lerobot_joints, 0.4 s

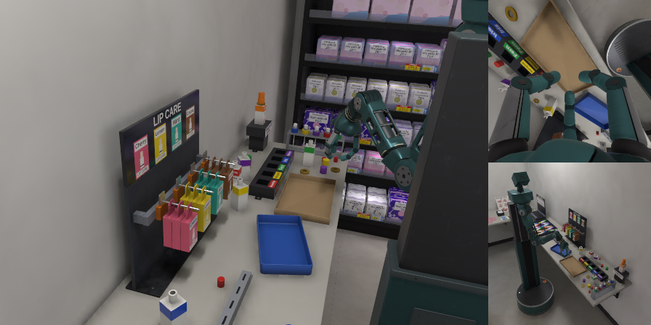R joints -38 8 118 -8 -76 -161, 415 261 199, 12 20 -97, -93 -33 -18, 35, tips 0 -26 152, 22 13 152, -22 13 152. Torso joints 832. Base. Camera -870 253 708, 88 23 -41, 27 -96 5
{"j1.pos": -37.8, "j2.pos": 8.2, "j3.pos": 117.7, "j4.pos": -7.9, "j5.pos": -76.1, "j6.pos": -160.8, "grip.pos": 24, "thumb_x.pos": 0.0, "thumb_y.pos": -26.1, "thumb_z.pos": 152.5, "index_x.pos": 22.5, "index_y.pos": 13.0, "index_z.pos": 152.4, "middle_x.pos": -22.5, "middle_y.pos": 13.0, "middle_z.pos": 152.2, "t1.pos": 831.9, "forward.pos": 0.0, "left.pos": 0.0, "turn_left.pos": 0.0}

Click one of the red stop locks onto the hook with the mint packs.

{"j1.pos": -38.5, "j2.pos": 8.1, "j3.pos": 118.0, "j4.pos": -8.5, "j5.pos": -76.3, "j6.pos": -160.4, "grip.pos": 24, "thumb_x.pos": 0.0, "thumb_y.pos": -26.7, "thumb_z.pos": 152.4, "index_x.pos": 22.7, "index_y.pos": 12.9, "index_z.pos": 152.4, "middle_x.pos": -21.9, "middle_y.pos": 12.2, "middle_z.pos": 152.2, "t1.pos": 831.9, "forward.pos": 89.9, "left.pos": 7.1, "turn_left.pos": 9.1}
